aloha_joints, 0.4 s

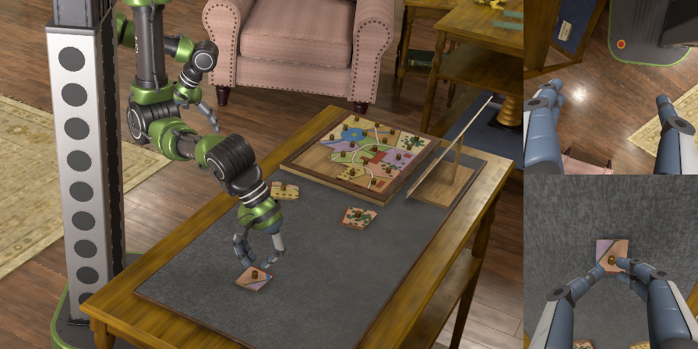R joints 55 -3 112 22 -75 147, 347 -535 851, 0 1 -100, -93 37 0, 15, tips 0 -17 145, 12 15 146, -12 15 147. L joints 0 -46 122 0 -107 0, 128 220 739, 16 0 -99, -99 0 -16, 126, tips 0 75 145, 12 -74 147, -12 -74 147. Torso joints 634. Base. Camera 345 -1796 1826, 0 85 -52, 100 4 6
[-0.001, -0.799, 2.134, 0.000, -1.871, -0.001, 1.00, 0.000, 0.075, 0.145, 0.012, -0.074, 0.147, -0.012, -0.074, 0.147, 0.962, -0.061, 1.962, 0.380, -1.311, 2.574, 0.12, 0.000, -0.017, 0.145, 0.012, 0.015, 0.146, -0.012, 0.015, 0.147, 0.634, 0.000, 0.000, 0.000]

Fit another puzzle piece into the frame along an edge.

[-0.002, -0.799, 2.134, 0.001, -1.871, 0.000, 1.00, 0.000, 0.075, 0.145, 0.012, -0.074, 0.147, -0.012, -0.074, 0.147, 0.963, -0.057, 1.951, 0.366, -1.298, 2.578, 0.12, 0.000, -0.017, 0.145, 0.012, 0.016, 0.147, -0.012, 0.015, 0.147, 0.634, 0.000, 0.000, 0.000]
